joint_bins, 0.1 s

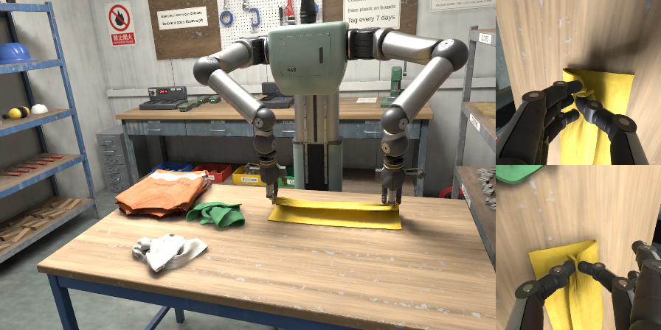R joints 86 14 -122 88 -61 14 -15, 427 -72 872, -30 1 -96, -96 1 30, 2, tips 0 -13 144, 23 78 145, 0 7 143, -23 78 145. L joints 85 48 -120 95 -68 6 -45, 412 331 870, -29 0 -96, 96 -1 -29, 2, tips 0 6 142, 23 -4 144, 0 -14 148, -23 -4 144. Torso joints 852. Base. Camera 1663 291 1449, -89 -33 -33, -32 94 -8

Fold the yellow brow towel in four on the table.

125 122 125 112 127 138 120 0 128 128 128 128 128 128 128 127 128 128 128 128 125 120 126 114 128 137 122 0 128 128 128 128 128 128 128 128 128 128 128 128 128 128 128 128
